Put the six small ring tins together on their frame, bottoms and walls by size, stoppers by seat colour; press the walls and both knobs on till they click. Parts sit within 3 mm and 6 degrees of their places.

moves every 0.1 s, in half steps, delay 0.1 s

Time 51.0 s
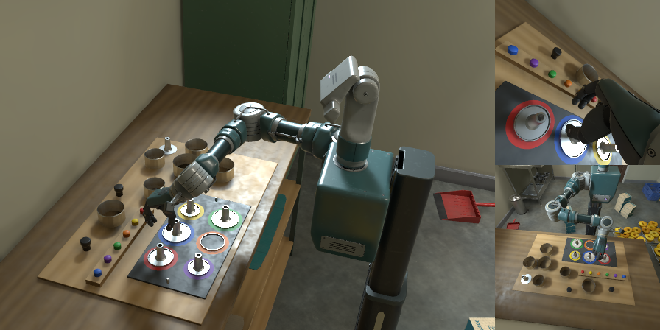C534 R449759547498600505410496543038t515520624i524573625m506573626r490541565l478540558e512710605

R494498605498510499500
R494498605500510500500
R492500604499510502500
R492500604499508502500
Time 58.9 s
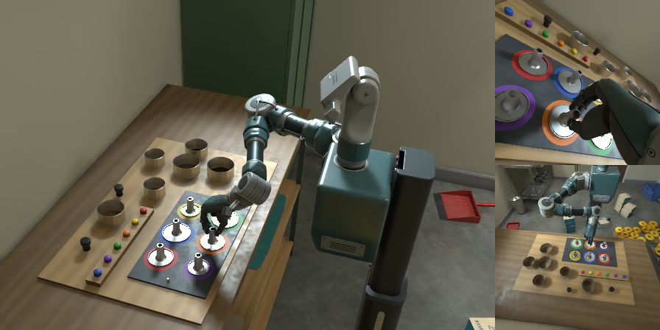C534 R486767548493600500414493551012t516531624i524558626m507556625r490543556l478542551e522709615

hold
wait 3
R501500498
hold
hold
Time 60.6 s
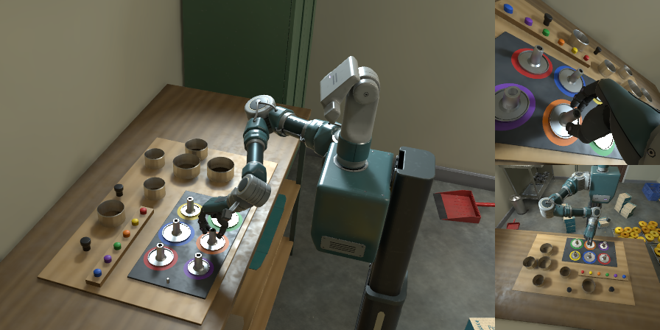C534 R486768548492600501414493551033t516521624i524569626m506568625r490542557l478541553e522709615

R502454547498510499500t499482500i500517500m500518500r500498507l500499503
R504464581499516497500t500482500i500517500m500518500r500499505l500500503
R505476602499520497500t500483499i500517500m500518500r500499504l500500502
R505488609501520498500t500486498i499512500m500515500r500500502
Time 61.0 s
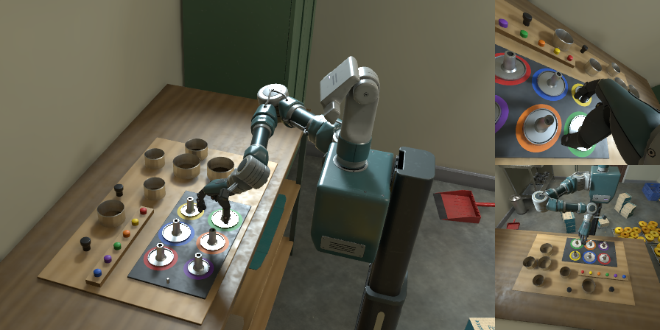C534 R487759561493600500419494558078t515499625i524591626m507592625r490540564l478540557e531703623

R505496609501520498500t500493499i500508500
R503498608501520498500t500498500i500504500l501500501
R503498608501522498500
R505498609501522498500
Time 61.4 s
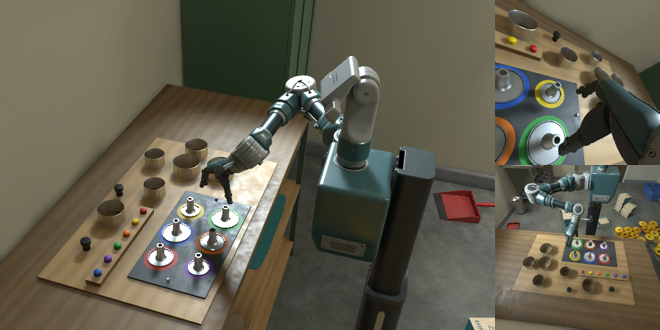C534 R487759586495600501429496570096t515489623i524603625m507603625r490540566l479540559e552700634

R505498609499520496500l500499501
R505500609499520496500
R505502609501522498500
R504504606501522498500
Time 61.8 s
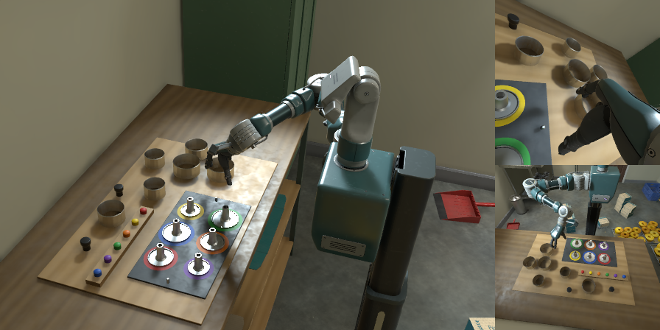C534 R488759610498600500440499580096t515490624i524602626m507604625r490540566l479539560e569699638

R504506598501518498500
R504512585501516498500e527494502
R504520560500512500500
R501524536502508501500
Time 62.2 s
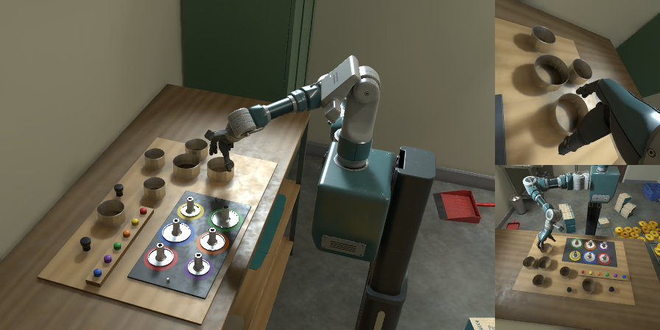C534 R489761631500600500452500588096t515490624i524602626m507604625r490540566l478539560e578699638

R501516515
hold
R501500496500500500500
hold
Rt500498500i500504499m500503500
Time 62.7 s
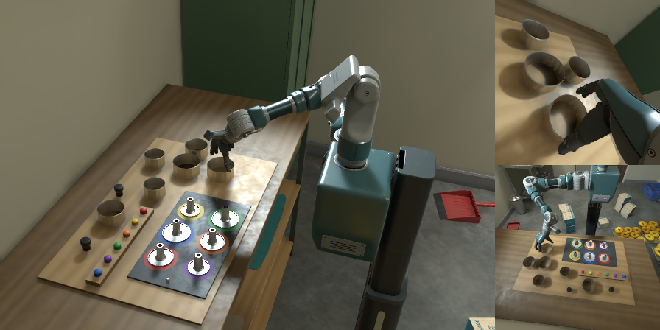C534 R489764634500600500454500589096t515490624i524602626m507604625r490540566l478539560e578699638

R502502501
R502508501
R503516499
R501522496
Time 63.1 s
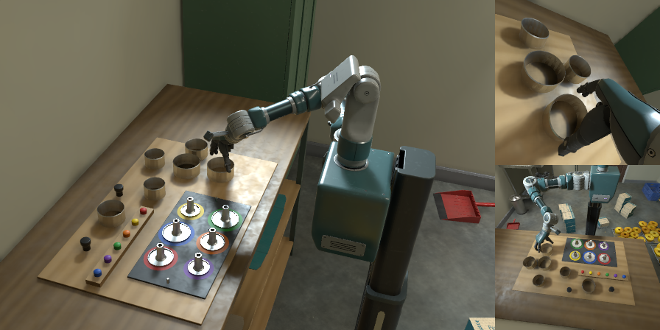C534 R489766634500600500454500589096t515488623i524606624m507606625r490540566l478539560e578699638

R501526496
R503524499
R501512498
hold
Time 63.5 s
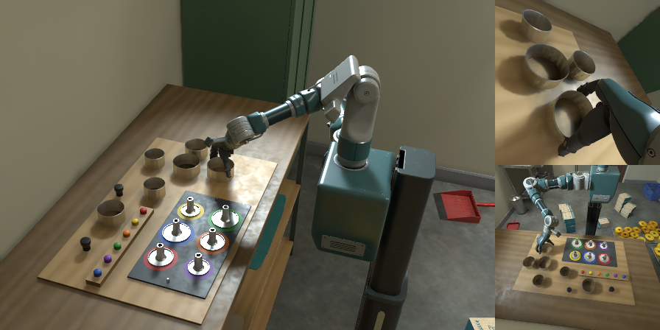C534 R489771635500600500454500589096t515488623i524606624m507606625r490540566l478539560e577701638

hold
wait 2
R501502498t500509501i500492501m500495500
Rt500515501i500486501m500489500
R503502497t500514501i500492501m500488500
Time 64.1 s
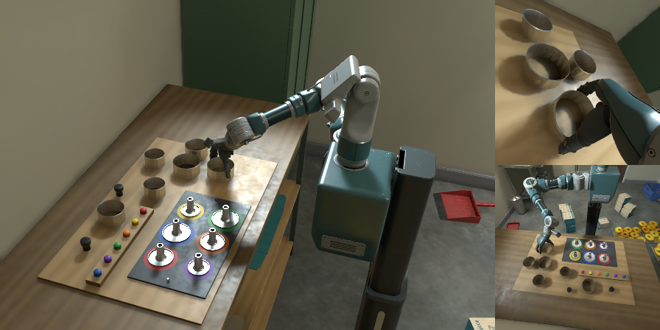C534 R489771634500600500454500589095t515493624i524601625m507603625r490540566l478539560e577701638

Rt500500501i500502501m500488500
Rt501525501i499485502r500500499l500501499
Rt502552495i498470501m499478499r500500497l501500497
R501500498t505573482i497460498m499469495l501501497
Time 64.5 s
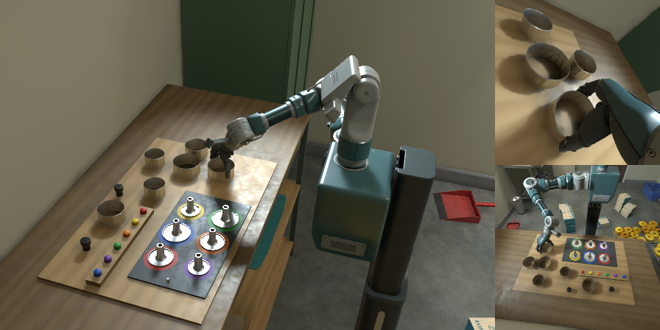C534 R489772634500600500454500589089t515495624i524599626m507598625r490540566l478539559e577701638

R501496498m499467495r500500497
R501478498r500500497l501500497
R501458492t506568482m500466495l500500498
R504438474r500500497l500500498
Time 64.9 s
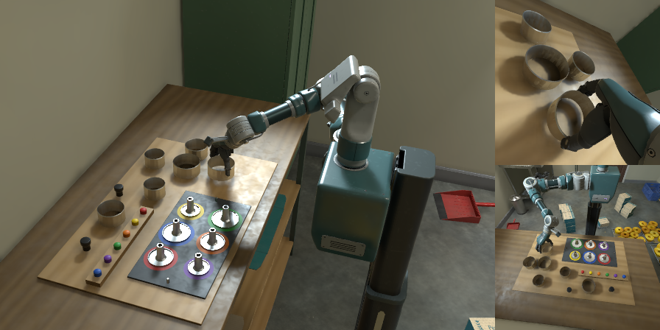C534 R489769634500600500454500589086t514498624i524598625m506598625r490540562l479539555e577701638

R506428454r500500497l500500498
R507438431
R507458412r500501498l500501498
R508478402e454492498
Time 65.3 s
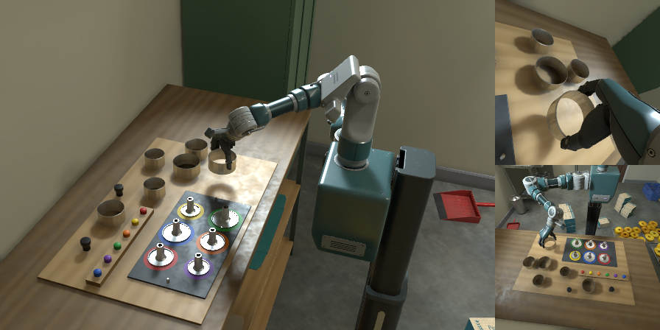C534 R490756623499600500454499589086t514497624i524598625m506598625r490540559l479540553e577698638

R509490398e444494497
R512496397r500501499l500501499e437498494
R512498397e428502490
R509498398e419502483
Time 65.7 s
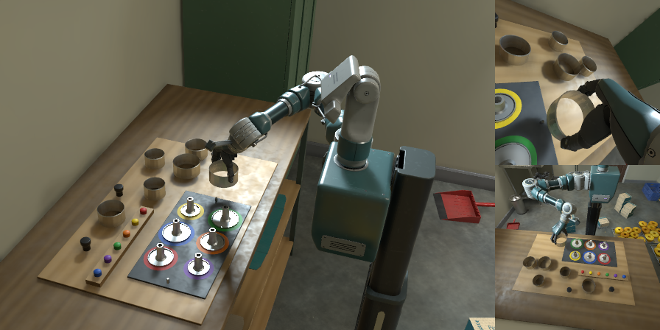C534 R492754601499600500454499589086t515498624i524598625m506598625r490541557l478541552e564697637

R509500398r499501499e412504474
R510500396e403494467
R510506402
R507526433
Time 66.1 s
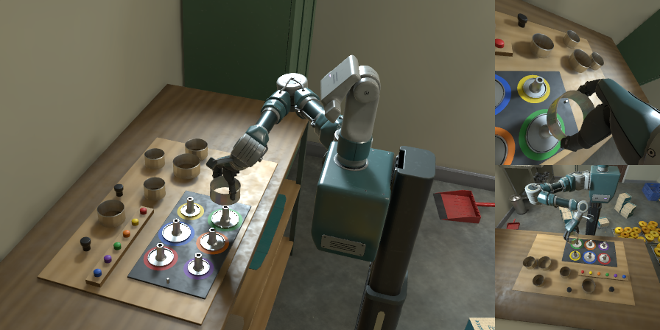C534 R494754579499600501454499589086t515498624i524598625m506598625r490542556l478541551e544697631

R505548466
R504550489
R503540497
R503520499
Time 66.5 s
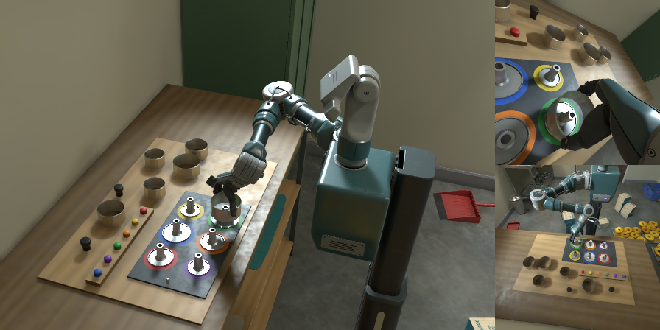C534 R495764573500600500454500589086t514498624i524598625m506598625r490542556l478541551e535703626

hold
R501500496
hold
R501500498
R498506499
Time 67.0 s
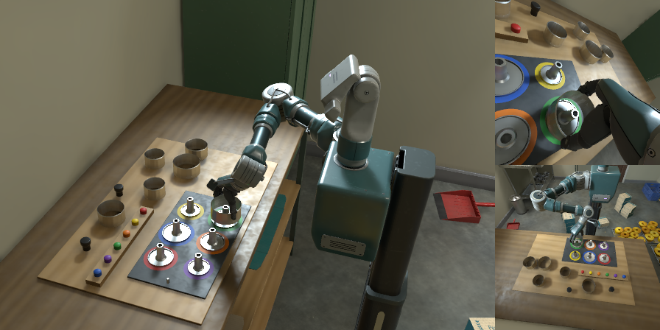C534 R495765573500600500454500589086t514497624i524598625m506598625r490542556l478541551e535704626

R498514499502500501500e496492499
R501518498e493490496
R501516496e495494496
R501514496e496492499
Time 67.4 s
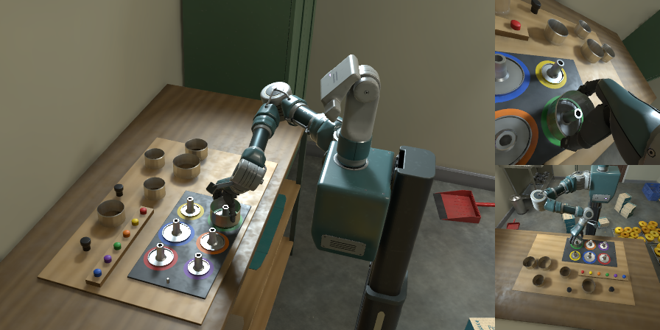C534 R495768573500600501454499589086t515498624i524598625m506598625r490542556l478541551e534703625

R501514498e495490496
R501516498e495494496
R503522499e497500497
R503530499e498506499
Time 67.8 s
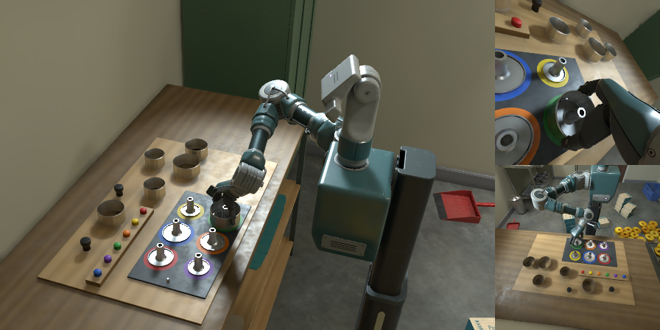C534 R494770573499600501454498589086t514498624i524598625m506598625r490542556l478541551e532701624

R503536499
hold
R505530497499500496500
R505520497
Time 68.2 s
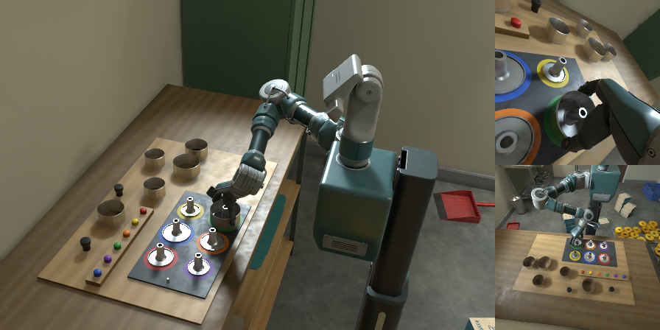C534 R494771573498600502454498589086t513497624i524597625m505597625r490542556l478541551e532700624

R505510497
R503502497
R503496497
R503494497
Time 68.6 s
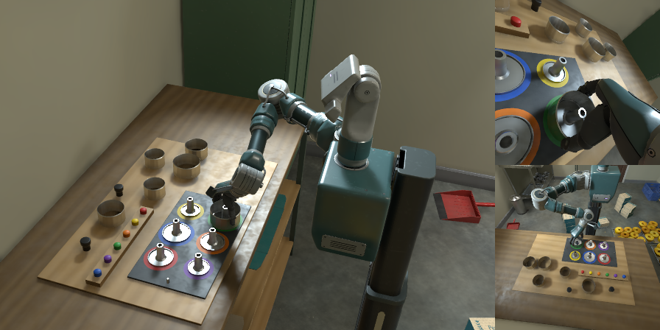C534 R494771573499600502454498589086t514497624i524597625m506597625r490542556l478541551e531700624

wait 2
R503498497t502537499i499482502m500483500
Rt500499500i500499500m500499500
Rt500499500i500501500m500501500
Rt500499500i499501500m500501500
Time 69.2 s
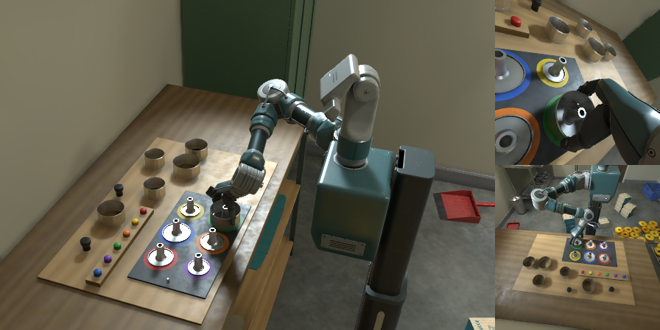C534 R494771573499600502454498589089t515495624i525598625m506599625r490542556l478541551e531700624

Rt500499500i499501500m500501500
R501500496t500498500i500501500m500502500
Rt500495499i499503500m500505500r500499502l500499501
R504496495t500496500i499503500r500498506l501497503
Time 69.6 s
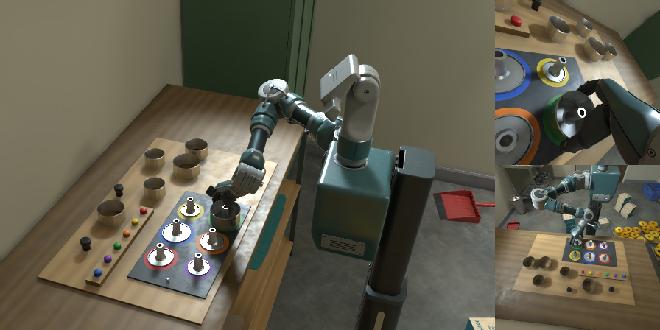C534 R494770573500600501454499589094t515492624i525601625m506602625r490542556l478541551e532700624

R503476497t500498500i499503499m500501500l501498505e501476503
R499456504e507450504
R489450534i500500501r500500502l500500502e539448523
R480456569500498500500t500501500i500499501r500500502l500500502
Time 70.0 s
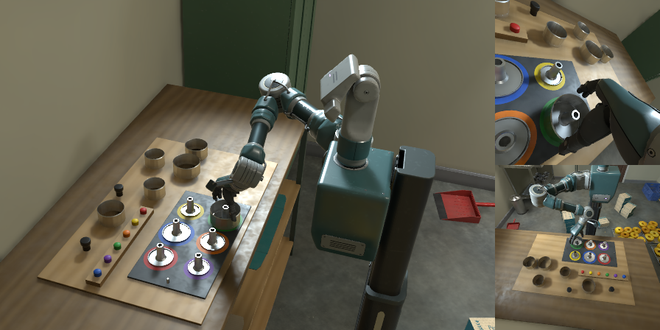C534 R494764574500600501454499589096t515489623i524605624m506604625r490540562l479539556e532695624

R472472594r500500502
R469488603500498500500r500500502l501500502
R467498603500498500500r500500502
R467498603502496501500l500500502
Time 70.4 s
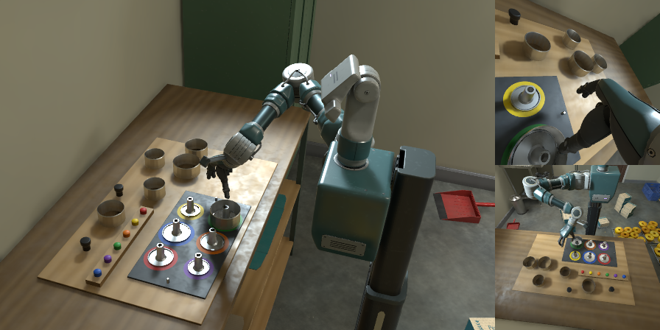C534 R488760595500600500453500588096t515490623i524604625m506604625r490540565l479539558e549690633

R467498603l500500501
R469498603501498503500
R469498603499498502500
R469498603
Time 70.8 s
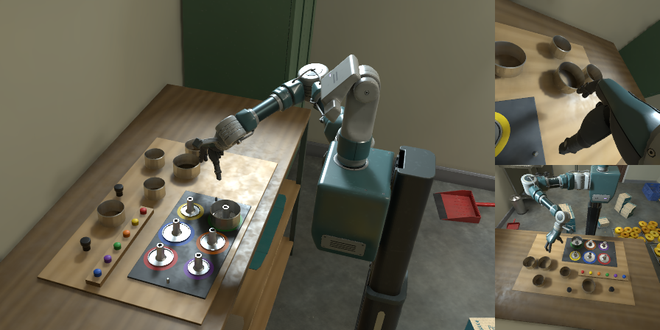C534 R480759618500600500451500587096t515490623i524604625m506604625r490540566l479539559e562691636

R467498603502498501500
R467498603
R468500601501498503500
R468502599499498502500
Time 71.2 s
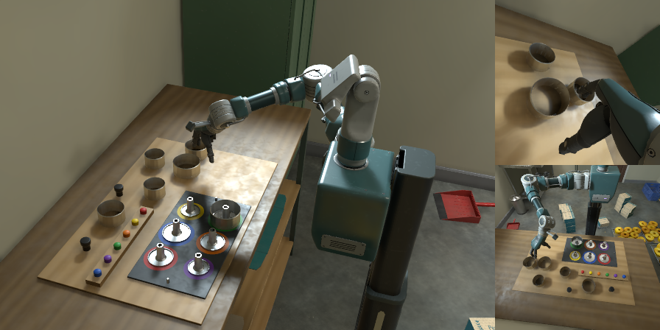C534 R473759641500600500450500586096t515490623i524604625m506604625r490540566l479539559e565692637

R471506591
R474510580502498501500
R482518557e478502495
R489520534
